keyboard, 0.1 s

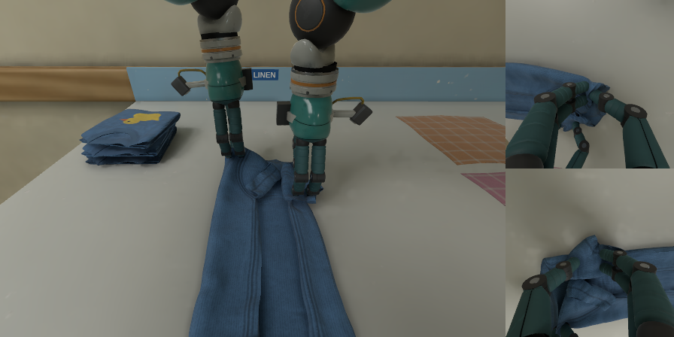R 82 235 312, 2 100 -1, -1 0 -100, 28, tips 0 -23 146, 12 22 146, -12 22 147. L -33 206 367, 8 99 -7, 1 7 100, 0, tips 0 8 143, 12 -9 145, -12 -9 145. Base. Head 0 34. Camera 1057, 0 56 83, 100 0 0

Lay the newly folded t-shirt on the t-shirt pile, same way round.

R> x11 thumb 0 4 -1 index 0 -3 -1 middle 0 -3 -1
